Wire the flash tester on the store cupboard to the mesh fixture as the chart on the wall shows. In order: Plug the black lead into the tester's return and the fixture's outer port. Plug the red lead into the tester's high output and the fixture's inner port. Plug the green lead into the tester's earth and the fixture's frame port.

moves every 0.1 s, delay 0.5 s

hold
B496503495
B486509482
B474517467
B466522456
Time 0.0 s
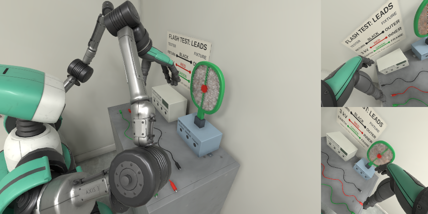C533 R497557369501600500580499560096t515488623i521606624m504606625r487607622l472604602e492569297 L468555456500600500420500440096t515512623i521394624m504394625r487393622l472396602e398574446

B464524454
B469521460
R503502502 L503502502 B479514472
hold
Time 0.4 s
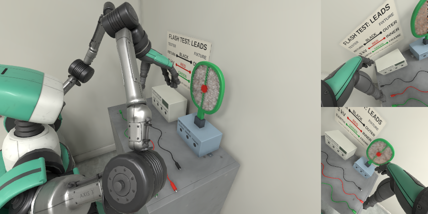C533 R494558363500600500583500556096t515488623i521606624m504606625r487607622l472604602e483569291 L469556452499600500417499444096t515512623i521394624m504394625r487393622l472396602e397574444

hold
hold
hold
hold
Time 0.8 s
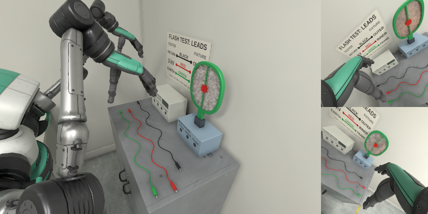C533 R477557349501600500589499546096t515488623i521606624m504606625r487607622l472604602e462569279 L463554440501600500411501454096t515512623i521394624m504394625r487393622l472396602e394574442

hold
hold
hold
hold
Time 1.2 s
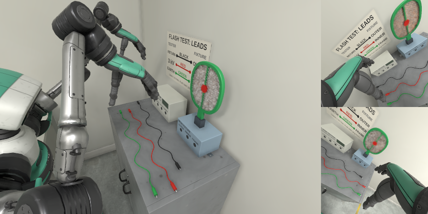C533 R479558349500600500589500546096t515488623i521606624m504606625r487607622l472604602e461569278 L466555440500600500411500454096t515512623i521394624m504394625r487393622l472396602e394574441

hold
hold
Li499500500m500510500r500504501
Li497500500m500534493r500524499l501512505
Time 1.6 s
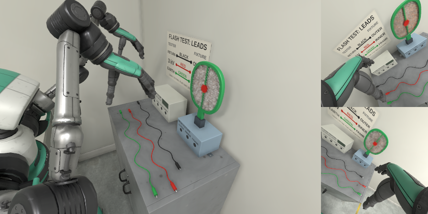C533 R478558349501600500589500546096t515488623i521606624m504606625r487607622l472604602e461569278 L465555440500600500411500454096t515512623i521394624m504394625r487393622l472396602e394574441

Li495500500m501555471r501558481l504543504
Li495500500m502550457r502561455l507563481
Lm502529460r503540449l506551455
Lm501509478l503524457
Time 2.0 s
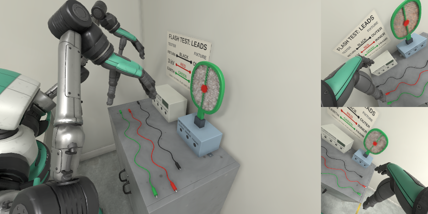C533 R478557349501600500589499546096t515488623i521606624m504606625r487607622l472604602e461569278 L465554440500600500411500454096t515512623i521394624m504395625r487394622l472396602e394574441

Lm501502492l500502476
L500500500m500500495l500500494
Lm500500496r500500496l501500496
hold
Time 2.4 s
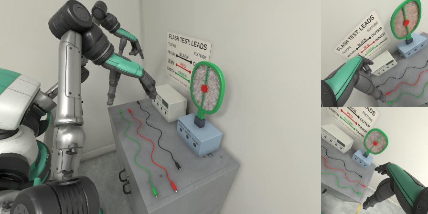C533 R478558349500600500589500546096t515488623i521606624m504606625r487607622l472604602e461569278 L465555440500600500411500454073t515512623i516395624m506454586r489459583l478459587e394574441

Lr500500498
Lr500500499
Rm500497500
Ri498500500m500480498r500487501l500497502
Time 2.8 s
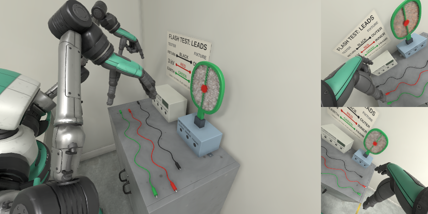C533 R478558349500600500589500546096t515488623i521606624m504606625r487607622l472604602e461569278 L465555440500600500411500454072t515512623i515395624m506456575r490460569l479462562e394574441

Ri496500500m501453483r500460494l502476507
Ri495500500m502443459r502438468l506444494
Ri496500500m502459454r503448451l507438465
Rm501483466r502473452l505460454
Rm501497485r501495473l502489463
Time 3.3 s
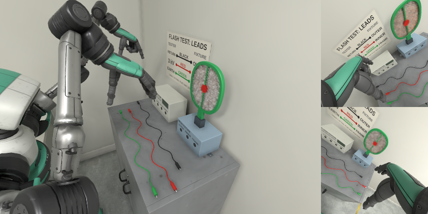C533 R478558349500600500589500546096t515488623i521606624m504601625r487604622l472604602e461569278 L465555440500600500411500454072t515512623i515395624m506456574r490460566l479461560e394574441

Rl500500487
Rr500501497l501500497
Rl500500498
Rr500500499l500501497
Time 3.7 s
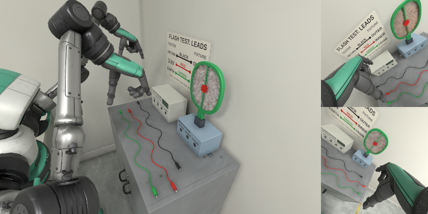C533 R478558349501600500589500546071t515488623i516605624m506544579r490540577l479538576e461569278 L465555440500600500411500454072t515512623i515395624m506456574r490460566l479461560e394574441

hold
hold
hold
hold
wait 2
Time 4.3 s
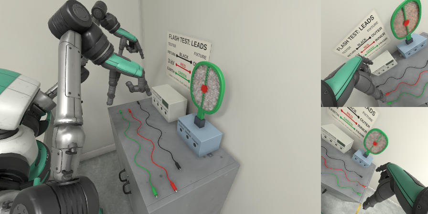C533 R478558349501600500589500546072t515488623i515605624m506544575r490540566l478539560e461569278 L465555440500600500411500454072t515512623i515395624m506456574r490460566l479461560e394574441

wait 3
R499496500 L499496499
R498489499e497491499 L498489499e497489498
R497482498500500499500e496483498 L497480499500500499500e496481496
R496475498e495477499 L496473498e497477493
R497472499e495476502 L497472498e501476489
R500472500e494475502 L500473500e501475488
R502476501e494477500 L502476501501500500500e500477490
R502480501e495480499 L502480501e500480492
